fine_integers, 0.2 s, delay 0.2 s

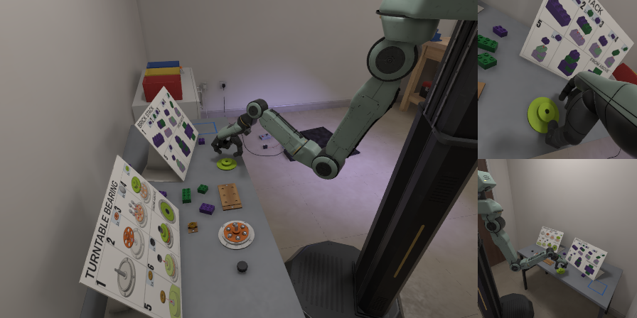R 602 -118 49, 0 0 -100, 100 -3 0, 34, tips 21 20 134, 21 93 135, 8 52 89, -13 48 79. Base. Camera 268 847 716, 23 -79 -56, -96 -28 0
60193,-11764,4854,-22523,-21891,-45,3383,2093,1960,13380,2074,9267,13523,834,5239,8943,-1326,4836,7929,0,0,0

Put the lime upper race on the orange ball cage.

60387,-10936,2660,-22553,-21913,-24,3398,2061,1951,13306,2062,9291,13564,835,5240,8955,-1307,4849,7919,0,-2,4
